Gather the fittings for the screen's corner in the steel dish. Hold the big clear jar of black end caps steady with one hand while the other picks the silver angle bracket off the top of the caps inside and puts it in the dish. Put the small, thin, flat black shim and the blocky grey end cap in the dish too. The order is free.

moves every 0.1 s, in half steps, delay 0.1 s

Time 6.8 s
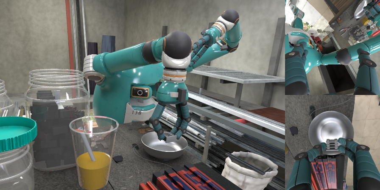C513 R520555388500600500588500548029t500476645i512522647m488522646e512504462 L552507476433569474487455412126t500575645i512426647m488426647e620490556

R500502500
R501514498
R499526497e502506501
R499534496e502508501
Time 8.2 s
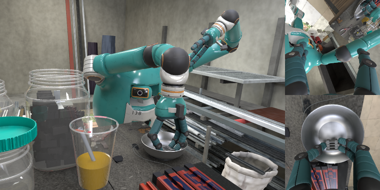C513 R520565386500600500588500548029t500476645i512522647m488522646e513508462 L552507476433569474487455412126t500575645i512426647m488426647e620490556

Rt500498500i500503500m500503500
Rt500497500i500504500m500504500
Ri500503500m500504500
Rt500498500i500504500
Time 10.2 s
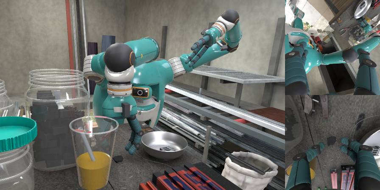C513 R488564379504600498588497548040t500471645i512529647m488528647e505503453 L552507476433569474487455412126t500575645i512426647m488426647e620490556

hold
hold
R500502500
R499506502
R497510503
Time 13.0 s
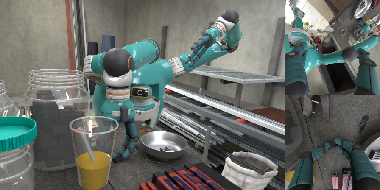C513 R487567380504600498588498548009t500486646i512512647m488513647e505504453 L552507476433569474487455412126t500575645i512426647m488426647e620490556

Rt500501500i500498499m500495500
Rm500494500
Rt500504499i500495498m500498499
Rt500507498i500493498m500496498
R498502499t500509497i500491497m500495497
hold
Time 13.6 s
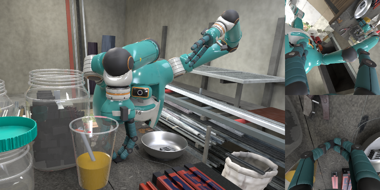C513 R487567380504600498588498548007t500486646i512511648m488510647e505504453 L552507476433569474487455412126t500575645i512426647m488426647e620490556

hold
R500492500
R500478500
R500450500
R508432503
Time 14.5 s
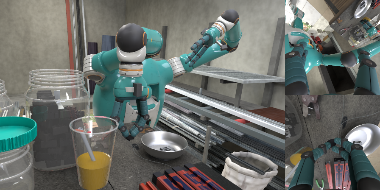C513 R496552385503600498588498548004t500487646i512512648m488505645e507499458 L552507476433569474487455412126t500575645i512426647m488426647e620490556

R582506545503500503500e532510546
R571510539e524506539
R551514529502500501500
R534518519
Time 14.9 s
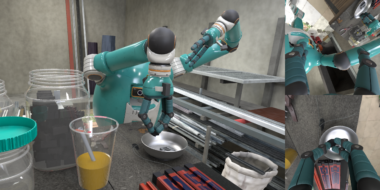C513 R513553394500600500588500548004t500487646i512512648m488505645e514501468 L552507476433569474487455412126t500575645i512426647m488426647e620490556

R516514508
hold
hold
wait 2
R497522501
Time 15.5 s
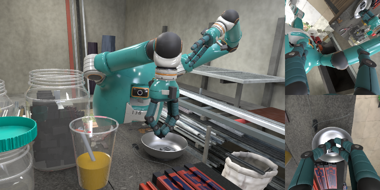C513 R516555395500600500588500548004t500487646i512512648m488505645e516502470 L552507476433569474487455412126t500575645i512426647m488426647e620490556

R497542503
R497548503
R499538502
R499522502
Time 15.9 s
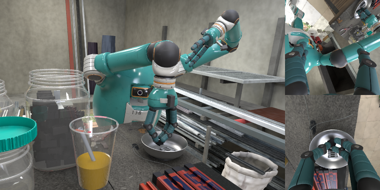C513 R516562396500600500588499548004t500487646i512512648m488505645e517505471 L552507476433569474487455412126t500575645i512426647m488426647e620490556

hold
hold
Rt500506497i500492496m500501500 L481508487499494508500
R500496500t500500499i500499498m500507501 L458516474501486515500
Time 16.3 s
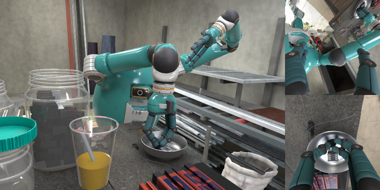C513 R516565396500600500588499548004t500487646i512512648m488505645e518507471 L552507476433569474487455412126t500575645i512426647m488426647e620490556

R500472500t500493499i500506498m500514501 L441524464501480522500
R498440499t500491500i500508499m500515502 L433528456499478525500
R487416500498498499500t500491500i500509500m500511501 L427530454500476530500
R474404501496498499500t500495500e482448504 L427530454500474530500e493494468
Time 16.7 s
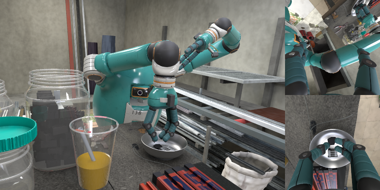C513 R515558396500600500588500548016t500482645i512516647m488515646e517504471 L540511468427559465506454411126t500575645i512426647m488426647e621491552

R458404504494498498500i500502500e479444510 L428530452500474530500e485486460
R447408506493498495500e479446511 L425530454500476530500
R442412507493496495500e478450509 L424532453500476528500
R440408506493496495500e473448505 L424528453500474528500
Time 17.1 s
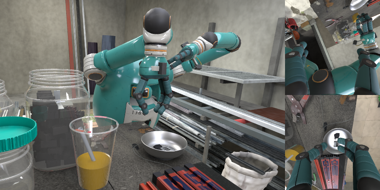C513 R507538397503600496587500549026t500478645i512521647m488521647e513493473 L524517458424543451532459414126t500575645i512426647m488426647e618489543

R438410505494496498500e469450504 L423528455500474530500
R437418503494496498500e465452498 L424532453500474530500
R429420495493496495500 L426530452499474527500
R421432488495496496500 L426530452499474527500
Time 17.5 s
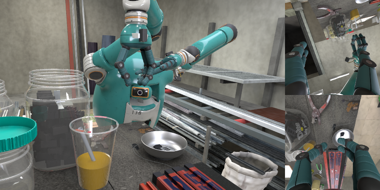C513 R494519398505599491586500552026t500478645i512521647m488521647e506482474 L507523448427527437555469422126t500575645i512426647m488426647e603477528

R414450479494494498500 L426530452500474528500
R406464472494494498500 L426532452500474530500e403520403
R402478464497494497500 L424530451498474529500e399532408
R402488460498494499500 L422528450499476527500e399544416
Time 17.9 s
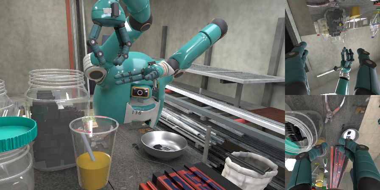C513 R478508395508599488584500555026t500478645i512521647m488521647e495473469 L494529438434515426572481433126t500575645i512426647m488426647e582476507

R407494462498494499500 L423526442499478525500e407552428
R419496466496494499500 L428526433501482522500e416558439
R439498474 L439522429500488513500e431552456
R459496483498498499500 L449514430500494506500e447542470
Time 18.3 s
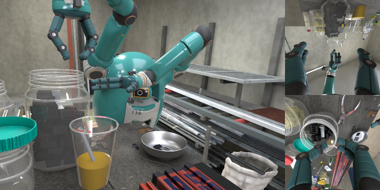C513 R455506386510599487581499559026t500478645i512521647m488521647e481470459 L475536424448502415585497448126t500575645i512426647m488426647e561487491

R479498492 L465510445e463532480
L480506463e474520489
L492502482500500500500
hold
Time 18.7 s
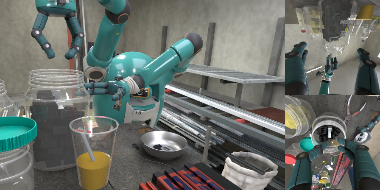C513 R449505384511598486580500560026t500478645i512521647m488521647e476470456 L467538412450500413587500450126t500575645i512426647m488426647e552495486

L500498500
hold
hold
Lt500505498i500495498m500495498
Lt500514492i500486493m500486493
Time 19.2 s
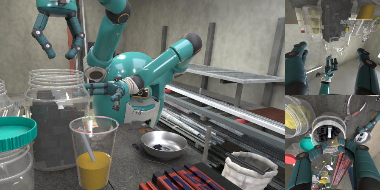C513 R449505384511598486580500560026t500478645i512521647m488521647e477470456 L466538411450500413587500450126t500575645i512426647m488426647e552495486

Lt500522484i500477486m500477486
Lt500522482i500477484m500477484
Li500483487m500483487
hold
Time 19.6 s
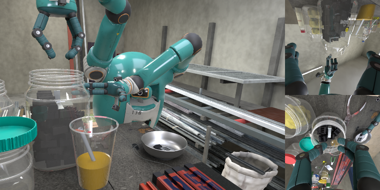C513 R449505384511598486580500560026t500478645i512521647m488521647e477470456 L466538411450500413587500450126t500597630i512404633m488404633e552495486

Li500496497m500496497
hold
R500500500500498500500 L499500496
R500500500501490503500 L489500479
R499502497503480503500 L476500461
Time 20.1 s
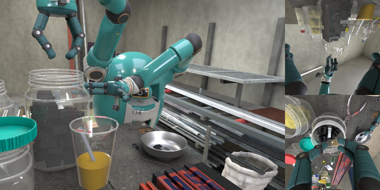C513 R449505384511598486580500560026t500478645i512521647m488521647e477470456 L466538411450500413587500450126t500601626i512397628m488397628e552495486

R497504497505472504500 L469500450
R497504497504468506500 L468500448e461526490
R499502497504466506500 L468500448e458528491
R498502499504464506500 L468500448e458530493
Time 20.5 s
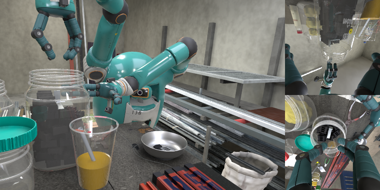C513 R449506384510599491567500574026t500478645i512521647m488521647e474470454 L460538401450500413587500450126t500601626i512397628m488397628e546500484

R499504497504464506500 L469500446e457532495
R499506497506464506500 L470502449
R499502497507464505500 L473498456
R499504497507464505500 L480500467
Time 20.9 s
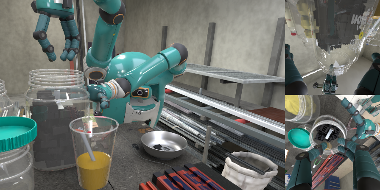C513 R449506384507600497545499589026t500478645i512521647m488521647e472471452 L454538389450500413587500450126t500601626i512397628m488397629e536507483

R498504499504464506500 L490500481
R498504499504464506500
R501502498504464506500 L500500500
R501504498506466506500
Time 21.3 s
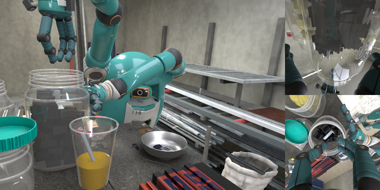C513 R448507383503600503519497598026t500478645i512521647m488521647e469473449 L451538385450500413587500450126t500601626i512397629m488397629e532512482

R501504498504468506500e492500493
R499504497505472504500
R498500499503478503500
R498502499501486503500
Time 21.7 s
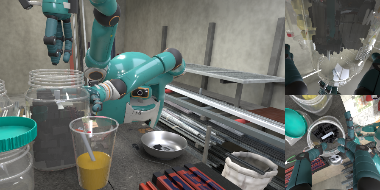C513 R448508383498600507495493600026t500478645i512521647m488521647e468474448 L451538385450500413587500450126t500601626i512397629m488397629e532512482

R502500501500492500500
R502500501
R500500500500500500500
hold
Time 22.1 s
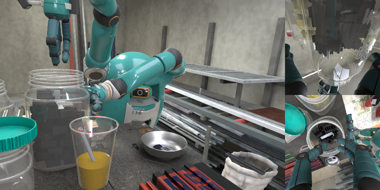C513 R448508383496600508488492599026t500478645i512521647m488521647e468474448 L451538385450500413587500450126t500601626i512397629m488397629e532512482

Lt500496504i500505503m500505503
Lt500495505i500506504m500506504
hold
Lt500495505i500505503m500505503
Lt500495505i500505503m500505503
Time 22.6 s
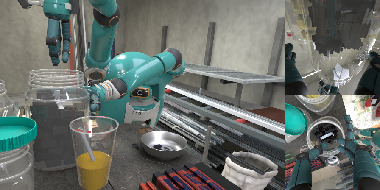C513 R448508383496600508488492599026t500478645i512521647m488521647e468474448 L451538385450500413587500450126t500597630i512403632m488403632e532512482

Lt500494505i500505503m500505503
Lt500492506i500504503m500504503
Lt500491506i500504503m500504503
Lt500496503
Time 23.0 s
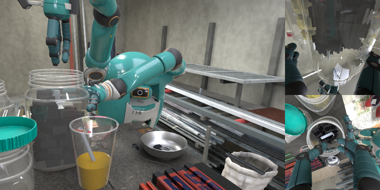C513 R448508383496600508488492599026t500478645i512521647m488521647e468474448 L451538385450500413587500450126t500590636i512408635m488408635e532512482

Lt500499501i500507505m500507505
Li500507505m500507505
Li500507505m500507505
Lt500499500i500507504m500507504
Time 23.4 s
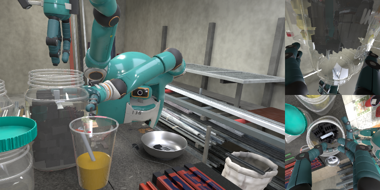C513 R448508383496600508488492599026t500478645i512521647m488521647e468474448 L451538385450500413587500450126t500589637i512414640m488414640e532511482

Lt500499500i500508504m500508504
Li500507504m500507504
Li500505503m500505503
Li500505502m500505502
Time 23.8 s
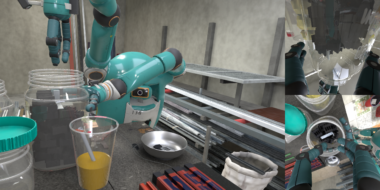C513 R448508383496600508488492599026t500478645i512521647m488521647e468474448 L451538385450500413587500450126t500589636i512423645m488423645e532511482

Li500506501m500506501
Li500505501m500505501
Li500506500m500506500
Li500505500m500505500
Li500505500m500505500
Lt500495503i500501500m500501500
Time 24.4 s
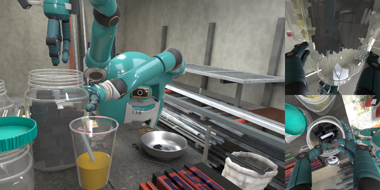C513 R448508383496600508488492599026t500478645i512521647m488521647e468474448 L451538385450500413587500450126t500590636i512432646m488432646e532512482

Lt500492505i500503501m500503501
Lt500489506i500505502m500505502
Lt500488506i500508502m500508502
Li500509502
Lt500491505m500509502
Li500509502
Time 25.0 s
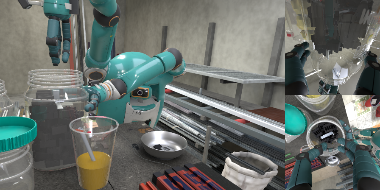C513 R448508383496600508488492599026t500478645i512521647m488521647e468474448 L451538385450500413587500450126t500587638i512432647m488433647e532511482

hold
hold
Rt500504501i500499501m500499501
Rt500519502i500497504m500496504
Rt500539498i500492507m500492507
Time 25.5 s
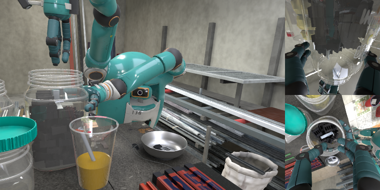C513 R448508383496600508488492599026t500478645i512521647m488521647e468474448 L451538385450500413587500450126t500587638i512433647m488433647e532511482

Rt500554487i500490507m500490507
Rt500544484i500490504m500490504
Rt500527486i500494501m500494501
Ri500493500m500493500
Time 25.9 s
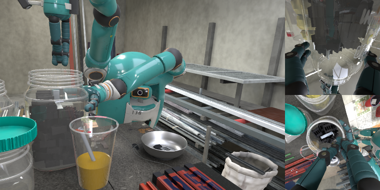C513 R448508383496600508488492599000t500518645i512520656m488520656e468474448 L451538385450500413587500450126t500587638i512433647m488433647e532511482

Rt500517489i500493499m500493500
Ri500493499
Rt500497501i500492499m500491499 Lt500492504
hold
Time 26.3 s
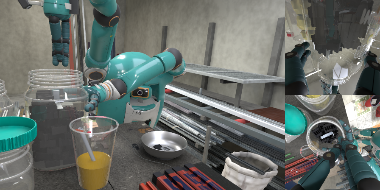C513 R448508383496600508488492599000t500521644i512523657m488524658e468474448 L451538385450500413587500450126t500587638i512433647m488433647e532511482

Rt500493503
Rt500493503
Rt500493503
Rt500493503
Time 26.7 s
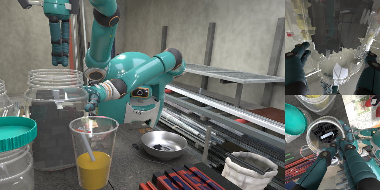C513 R448508383496600508488492599000t500513647i512518657m488518657e468474448 L451538385450500413587500450126t500587638i512433647m488433647e532511482

Rt500493503
Rt500493503
hold
Rt500493502
Rt500493502 Lt500493503i500508502m500508502
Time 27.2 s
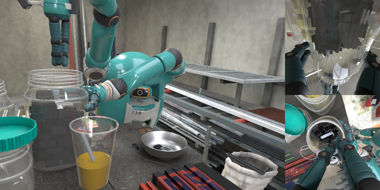C513 R448508383496600508488492599000t500507650i512516656m488515657e468474448 L451538385450500413587500450126t500587638i512433647m488433647e532511482

Rt500493502
Rt500493502
R498510499503500503500t500499500
R497526497511502506500t500499500
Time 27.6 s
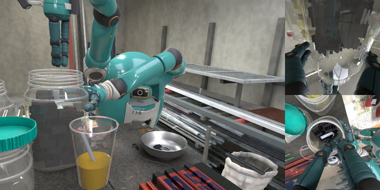C513 R448508383496600508488492599000t500499652i512515656m488514656e468474448 L451538385450500413587500450126t500587638i512434647m488434647e532512482

R498538495516502508500t500499500
R496544494518502509500
R496542499516500508500
R497536501514500507500t500499500
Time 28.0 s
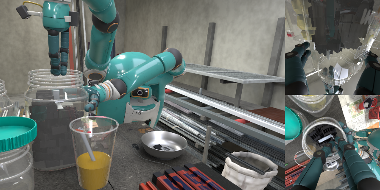C513 R447515383491598518490481598000t500498652i512515656m488514656e468480442 L451538385450500413587500450126t500587638i512434647m488434647e532512482

R499530502512500507500t500499500
R500528500511500506500t500499500
R499520502509500505500t500499500
Rt500499500
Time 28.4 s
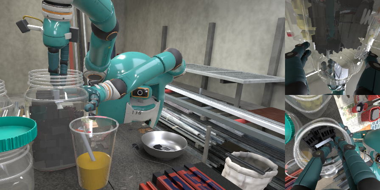C513 R447522383486596526491472596000t500497652i512515656m488514656e468486438 L451538385450500413587500450126t500587638i512434647m488434647e532512482

Rt500499500
Rt500499500
Rt500499500
R501504498t500498500
R503512499502500501500
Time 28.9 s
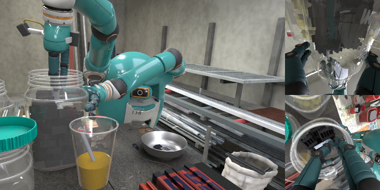C513 R447523383485594529492470595002t500496652i512515656m488514656e469487438 L451538385450500413587500450126t500587638i512434647m488434647e532512482

R503518499t500498500
R502518501502498501500t500498500
R502518501504498501500t500498500
R502518501t500498500
